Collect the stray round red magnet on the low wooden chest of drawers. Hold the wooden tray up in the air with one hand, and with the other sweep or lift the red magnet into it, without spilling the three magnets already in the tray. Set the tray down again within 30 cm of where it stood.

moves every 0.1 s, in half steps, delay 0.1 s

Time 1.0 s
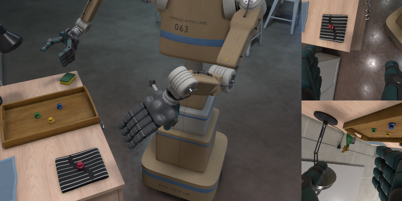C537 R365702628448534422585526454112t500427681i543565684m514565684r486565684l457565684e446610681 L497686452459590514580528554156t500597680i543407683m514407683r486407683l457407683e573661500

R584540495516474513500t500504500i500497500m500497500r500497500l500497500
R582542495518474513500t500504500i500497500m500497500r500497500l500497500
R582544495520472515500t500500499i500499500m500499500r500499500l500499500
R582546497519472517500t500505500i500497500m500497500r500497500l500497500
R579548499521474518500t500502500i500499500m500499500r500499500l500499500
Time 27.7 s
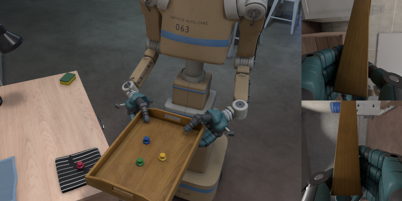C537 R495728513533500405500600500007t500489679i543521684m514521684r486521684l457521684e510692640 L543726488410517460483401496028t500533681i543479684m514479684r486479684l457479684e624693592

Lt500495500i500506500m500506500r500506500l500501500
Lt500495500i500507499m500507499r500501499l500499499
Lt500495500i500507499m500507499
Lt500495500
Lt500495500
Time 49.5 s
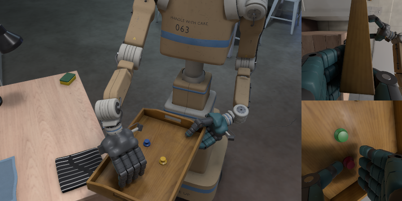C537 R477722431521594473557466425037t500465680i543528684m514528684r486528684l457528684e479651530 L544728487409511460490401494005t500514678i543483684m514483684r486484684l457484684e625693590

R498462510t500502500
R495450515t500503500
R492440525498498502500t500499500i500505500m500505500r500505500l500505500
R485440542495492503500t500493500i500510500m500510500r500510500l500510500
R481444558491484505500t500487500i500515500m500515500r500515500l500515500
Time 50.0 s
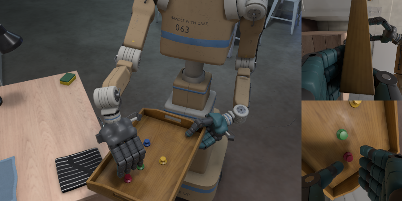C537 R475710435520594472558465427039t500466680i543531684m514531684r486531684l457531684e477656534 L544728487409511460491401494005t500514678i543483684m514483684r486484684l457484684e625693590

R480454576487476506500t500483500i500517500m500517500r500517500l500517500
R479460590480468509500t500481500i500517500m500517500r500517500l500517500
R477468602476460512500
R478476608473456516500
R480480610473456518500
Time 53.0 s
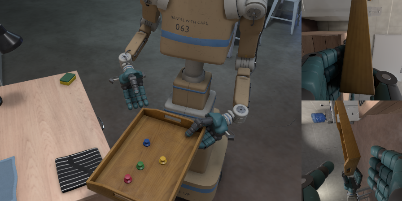C537 R484719545525523406503597525085t500443680i543554684m514554684r486554684l457554684e502671674 L544728487409511460490401494005t500514678i543483684m514483684r486484684l457484684e625693589

R513512510492496513500
R505504505495498507500
hold
hold
hold
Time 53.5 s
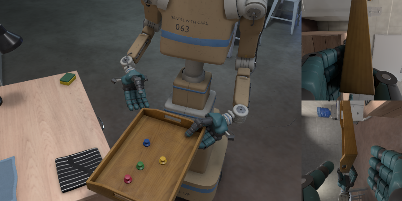C537 R486721547526520405493598518085t500443680i543554684m514554684r486554684l457554684e506672673 L544728487409511460491401494005t500514678i543483684m514483684r486484684l457484684e625693589

hold
R502498500
R504500499
hold
hold
R500496500
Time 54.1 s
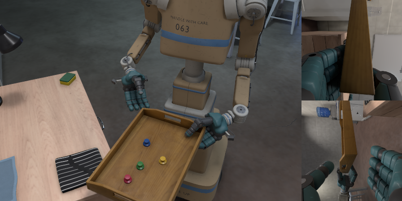C537 R486721547526520405493598519085t500443680i543554684m514554684r486554684l457554684e507672673 L544728487409511460491401494005t500514678i543483684m514483684r486484684l457484684e625693589

hold
R502496498
R503498492
R505500481500498498500
R508504465502498498500
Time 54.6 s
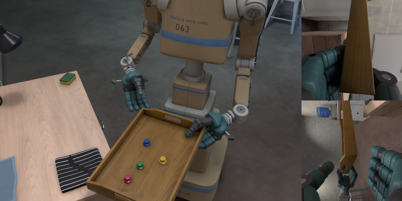C537 R486722545526520405493598519085t500443680i543554684m514554684r486554684l457554684e507673672 L544728487409511460491401494005t500514678i543483684m514483684r486484684l457484684e625693589

R510504449502498498500
R514504437
R517502434500498498500t500504500i500496500m500496500r500496500l500496500
R519502434t500505500i500495500m500495500r500495500l500495500
R518504440
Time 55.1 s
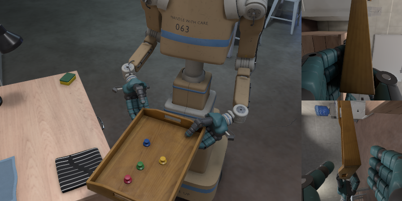C537 R490723529528520406495598519083t500444680i543552684m514552684r486552684l457552684e510682660 L544728487409511459490401494005t500514678i543483684m514483684r486484684l457484684e625693589

R517506448t500505500i500495500m500495500r500495500l500495500
R515508456t500505500i500495500m500495500r500495500l500495500
R512510465t500505500i500495500m500495500r500495500l500495500
R508512475t500505500i500495500m500495500r500495500l500495500
R507510483t500505500i500495500m500495500r500495500l500495500
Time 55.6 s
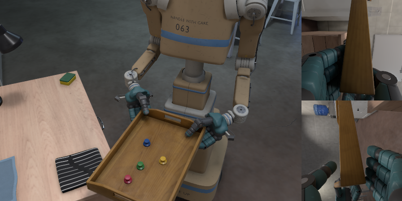C537 R494727516528520406495598519069t500450680i543545684m514545684r486545684l457545684e515689646 L544728487409511460491401494005t500514678i543483684m514483684r486484684l457484684e625693589

R504508490t500505500i500495500m500495500r500495500l500495500
R503504496t500505500i500494500m500494500r500494500l500494500
Rt500505500i500494500m500494500r500494500l500494500
Rt500505500i500494500m500494500r500494500l500494500
Rt500505500i500494500m500494500r500494500l500494500
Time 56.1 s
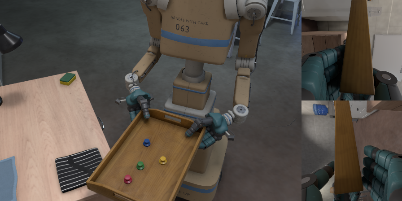C537 R494729513528520406495598520056t500456681i543537684m514537684r486537684l457537684e515690643 L544728487409511460491401494005t500514678i543483684m514483684r486484684l457484684e625693589

Rt500505500i500494500m500494500r500494500l500494500
Rt500505500i500494500m500494500r500494500l500494500
Rt500506500i500494500m500494500r500494500l500494500
Rt500506500i500494500m500494500r500494500l500494500
Rt500506500i500494500m500494500r500494500l500494500
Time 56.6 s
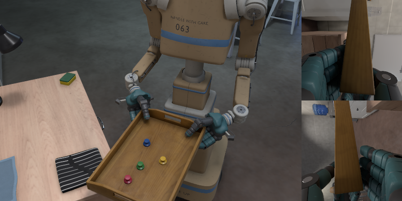C537 R494729513528520406495598520040t500462681i543528684m514528684r486528684l457528684e515690643 L544728487409511460491401494005t500514678i543483684m514483684r486484684l457484684e625693589

Rt500506500i500494500m500494500r500494500l500494500
Rt500506500i500494500m500494500r500494500l500494500
Rt500506500i500494500m500494500r500494500l500494500
Rt500506500i500494500m500494500r500494500l500494500
Rt500506500i500494500m500494500r500494500l500494500
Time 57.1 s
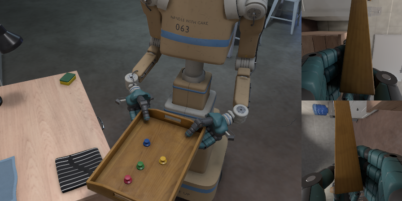C537 R494729514528520406495598520023t500470681i543519684m514519684r486519684l457519684e515690643 L544728487409511460491401494005t500514678i543483684m514483684r486484684l457484684e625693589

Rt500506500i500494500m500494500r500494500l500494500
Rt500506500i500499500m500494500r500494500l500494500
Rt500506500m500494500r500494500l500494500
Rt500506499m500500499r500499499l500499499
Rt500505498i500497498m500497498r500497498l500497498
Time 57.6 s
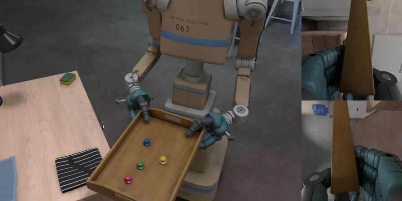C537 R494729514528521406495598520010t500477681i543513684m514513684r486513684l457513684e515690643 L544728487409510460491401494005t500514678i543484684m514484684r486484684l457484684e625693589

Rt500511495i500493497m500493497r500493497l500493497
Rt500517492i500489496m500489496r500489496l500489496
Rt500517492
Rt500516494
Rt500515494
R500496502496500499500
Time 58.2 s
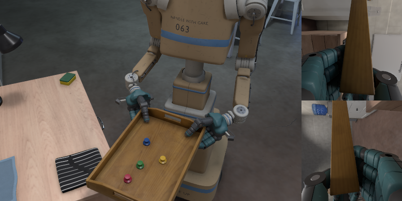C537 R494729513528521406494598520003t500482678i543511683m514511683r486511683l457511683e515690643 L544728487409510460492401494005t500514678i543484684m514484684r486484684l457484684e625693589

R500498502492500499500 L500492502493500505500
R500500502487500496500 L497490504496500499500
R500500502483500495500 L499492504497502495500
R502498502478500496500 L499492504499502496500
R500496500476500496500 L500494502501500496500
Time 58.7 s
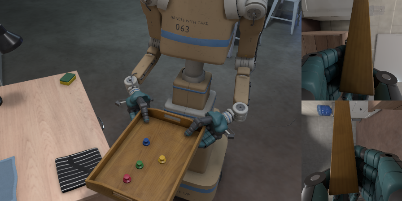C537 R494730514529514405497599514004t500482678i543512683m514512683r486512683l457512683e514691643 L543727488410516460486401493004t500515678i543485683m514485683r486485683l457485683e625693590

R500494500480500499500 L502494502501500496500
R500492500482498501500t500513495i500489495m500489495r500489495l500489495
R502492500484498501500 L504496503502500502500
hold
L506498501
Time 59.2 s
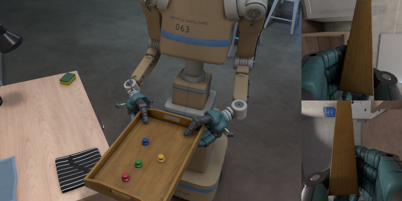C537 R494731514528508404500600508004t500483677i543513683m514513683r486513683l457513683e513691641 L543727488411519460482402493004t500516679i543486683m514487683r486486683l457486683e624693591

hold
Lt500493498i500508497m500509497r500509497l500509497
L504496501t500498499i500502499m500502499r500502499l500502499
L504494503t500501500i500499500m500499500r500499500l500499500
L504494503t500502500i500499500m500499500r500499500l500499500
L506494503t500502500i500499499m500499499r500499499l500499499
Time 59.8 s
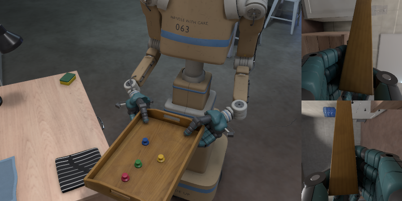C537 R494731514528508404500600508004t500483677i543513683m514513683r486513683l457513683e513691641 L543727487410519460482402493006t500516679i543485683m514485683r486485683l457485683e624693591

Rt500512496i500488495m500488495r500488495l500488495 Lt500503500i500499499m500499499r500499499l500499499
L504496503t500508500i500495499m500494499r500494499l500494499
L502494502t500514501i500489500m500489500r500490500l500490500
Lt500518501i500485500m500485500r500483499l500483499
L502494502t500520501i500483500m500483500r500482499l500482499
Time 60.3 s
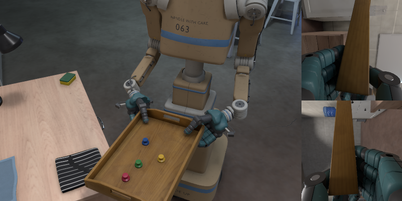C537 R494731514528508404500600508004t500483677i543513683m514513683r486513683l457513683e512691641 L543726488410518460483402493021t500523680i543477683m514477683r486477683l457477683e624693591

Lt500521500i500482500m500482500r500479499l500476499
L502496502t500521500i500483500m500483500r500482500l500481500
L502494500l500488501
Rt500511497i500487495m500487495r500487495l500487495
L500494502r500498500l500498500
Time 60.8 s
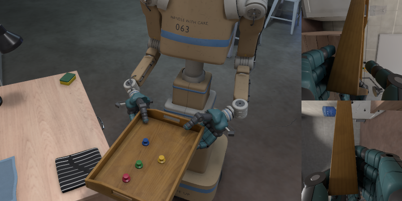C537 R494731514528509404498600509004t500483677i543513683m514513683r486513683l457513683e513691642 L543725488410519460483402492073t500549681i543451683m514451683r486451683l457451683e625693591

Li500499500m500499500
hold
hold
R503490505 L506498501
R498490510484500497500 L512496500
